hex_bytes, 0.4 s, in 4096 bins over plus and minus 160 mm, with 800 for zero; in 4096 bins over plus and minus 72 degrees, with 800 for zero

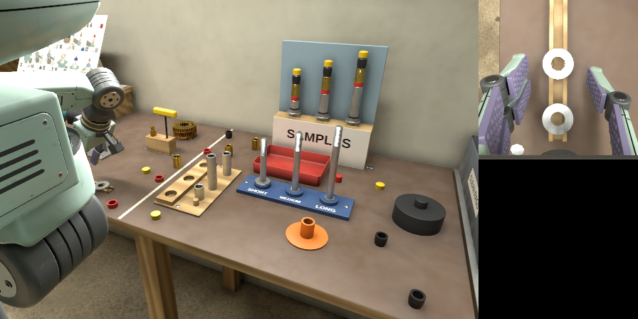R -402 413 761, -46 86 22, 43 0 90, 58. Base. Camera 1236, 0 47 88, 100 1 0

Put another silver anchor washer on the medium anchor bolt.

80F8049318057F380384E800800800
